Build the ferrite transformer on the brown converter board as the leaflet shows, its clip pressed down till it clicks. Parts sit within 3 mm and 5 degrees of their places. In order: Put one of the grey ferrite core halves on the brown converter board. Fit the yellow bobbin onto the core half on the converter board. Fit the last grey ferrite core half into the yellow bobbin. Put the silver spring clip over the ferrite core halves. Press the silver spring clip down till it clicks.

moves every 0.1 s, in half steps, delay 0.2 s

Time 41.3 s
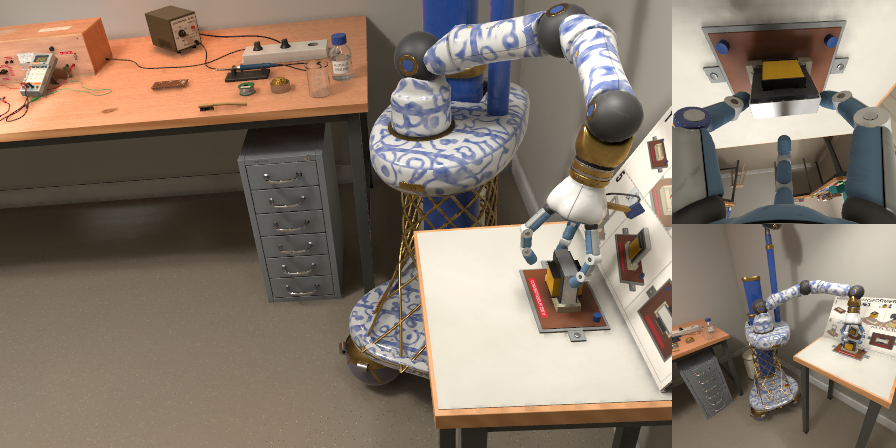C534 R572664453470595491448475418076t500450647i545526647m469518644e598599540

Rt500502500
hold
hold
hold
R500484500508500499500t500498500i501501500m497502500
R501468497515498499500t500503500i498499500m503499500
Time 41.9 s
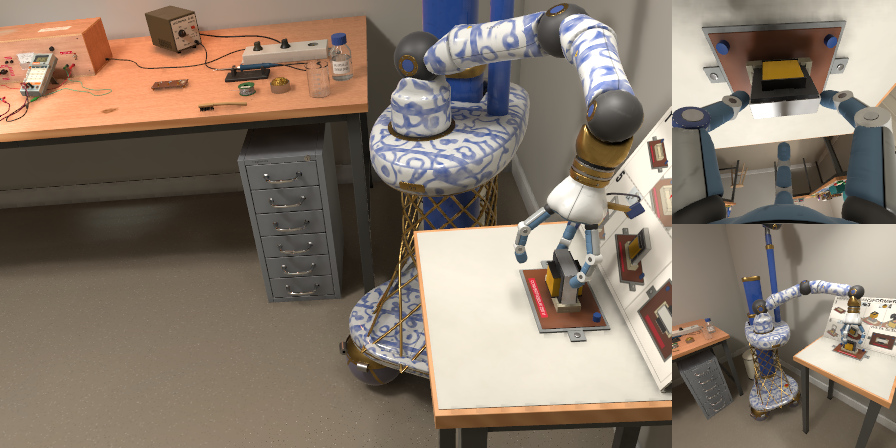C534 R572664453470595491448475418086t500449647i545526647m457525646e598599540

R499466498516498498500t500509500i493496500m508495500
R502472499515498499500t500512500i490494500m511494500
R502484499t500512500i490494500m510494500
R504496499t500505500i491494500m504498500
R504500499t500505500i495497500m504498500
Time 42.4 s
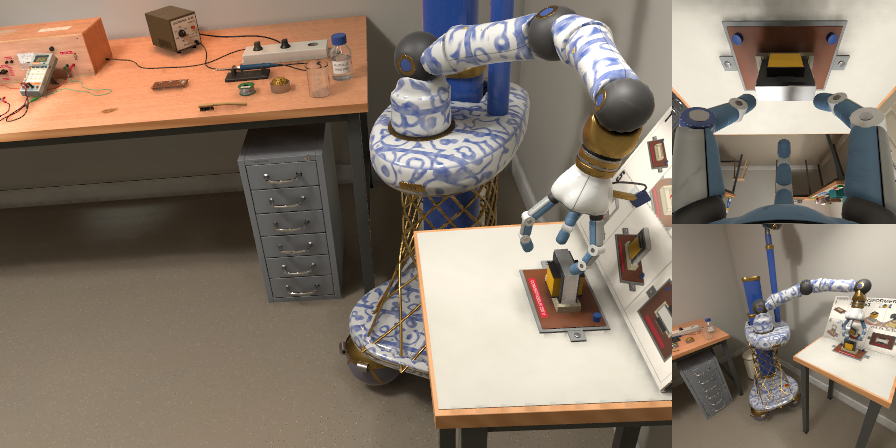C534 R573657453470595501449485415069t500458647i538522647m464521646e592598534

R504502499t500501500i498499500m501499500
R504504499t500505499i495497498m506496499
R502504499t500502500i498499500m501499500
R500506500t500503499i496498499m503498499
R500510500t500499500i501501500m499500500
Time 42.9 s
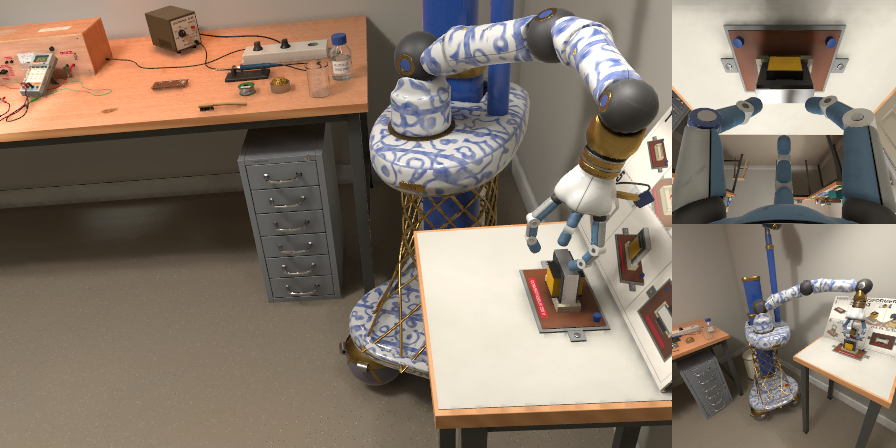C534 R574658452470595501449485415054t500465646i530517646m470517646e591599533

R500512500t500499500
R500510500m499501501
R500512500i501500501
R499516498t500499501
R499520498i502500501
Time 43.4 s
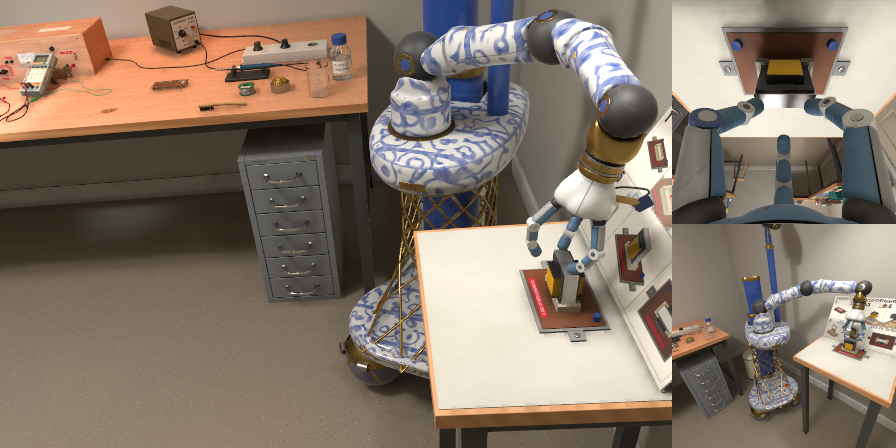C534 R574660452471596501449485415053t500466646i529518646m469517646e592600533

R497524499
Rt500498502
Ri503499502
Rt500497502i503498502
Rt500496502
R497520497t500492502i506499502m498501500
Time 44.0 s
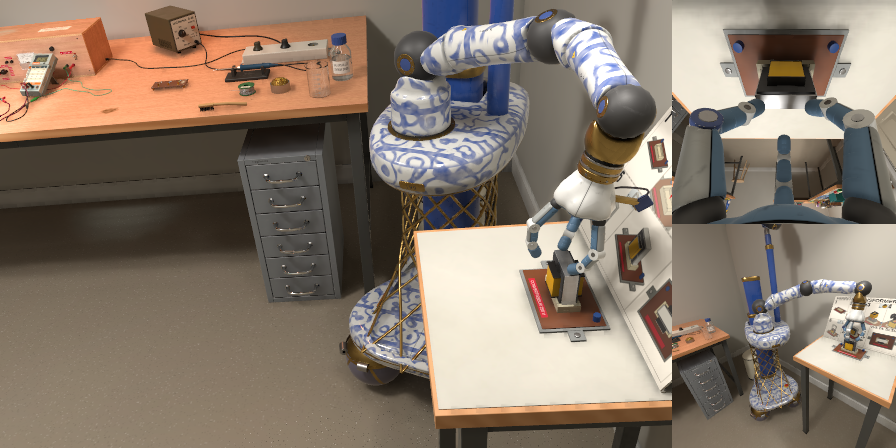C534 R574660453472596501449486415053t500467646i529519646m469518647e591600533

R497510497t500485502i513503502m493504500
R497494499t500477502i520507502m488507500
R498474501t500469500i528512500m485509500
R498456507t500475499i531516498m484509500
R492446531i517511498m484509500
R484446557t500491499i509508499m484509499
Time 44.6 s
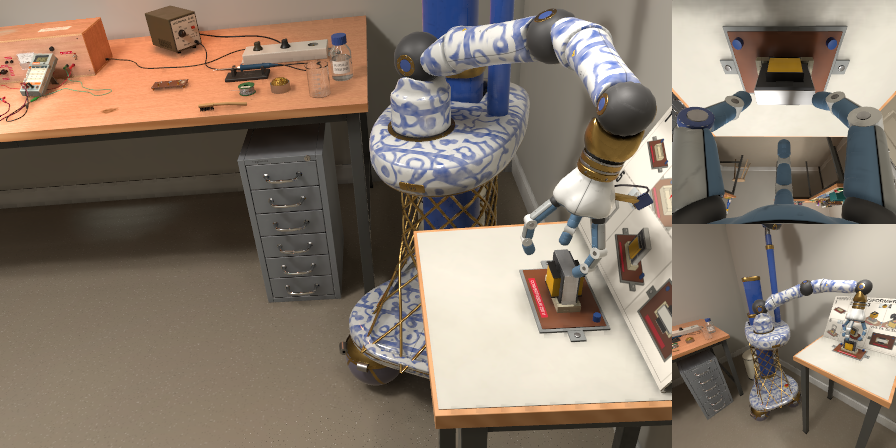C534 R574658452471596501449486415086t500445648i545523648m459524647e591599533

R481456571t500490500i507507500m484509499
R481472571t500490501i509507500m484509499
R483482559t500490501
R485488548t500494500m495503500
R491494533
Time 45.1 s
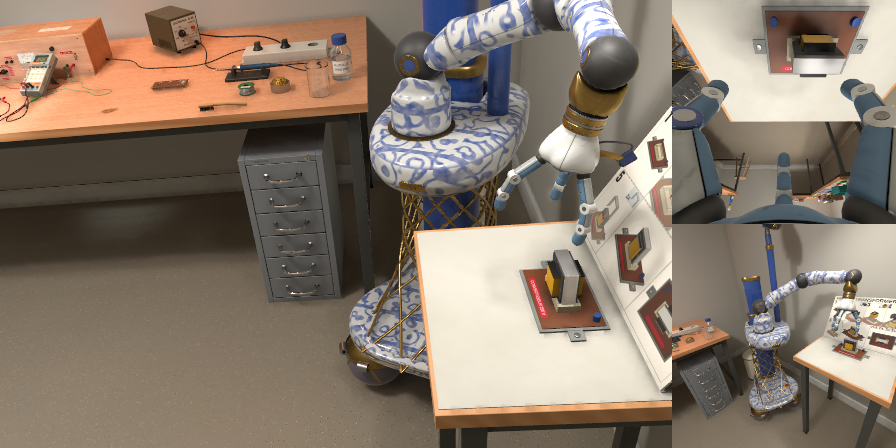C534 R570646466471596501449485415137t500424647i568539646m434538647e597588547

R494496519i500500501
hold
hold
hold
hold
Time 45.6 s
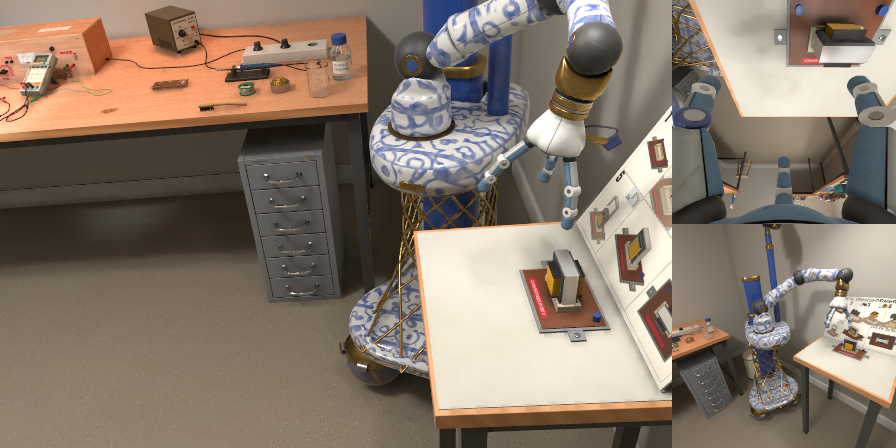C534 R568644474471596501449485415142t500418647i571541646m429541646e600584554

hold
hold
hold
hold
hold
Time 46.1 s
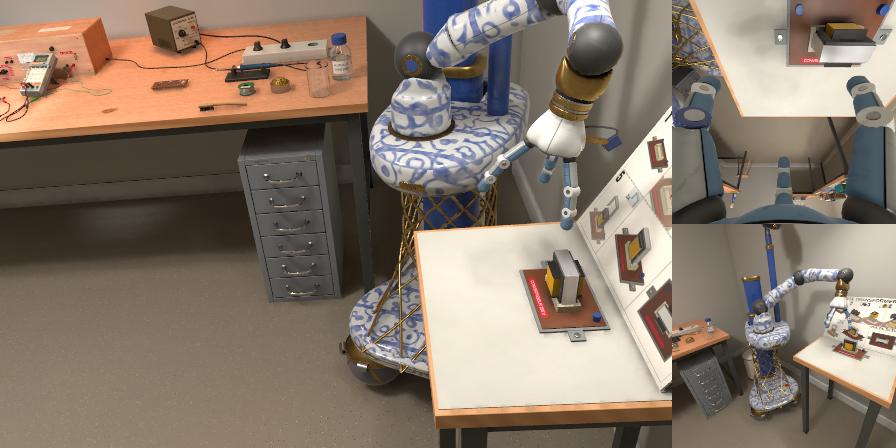C534 R568644474470596501449485415142t500418647i571541647m429541646e600584553

hold
hold
hold
hold
hold
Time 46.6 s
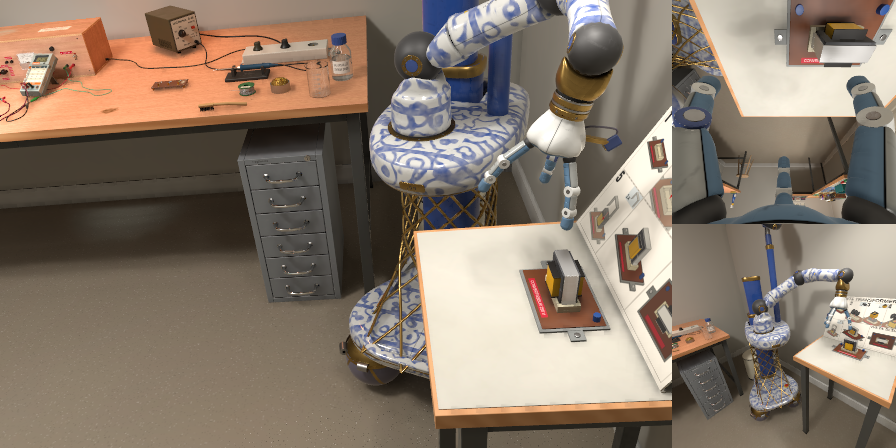C534 R568644474470596501449485415142t500418647i571541647m429541646e600584553

done
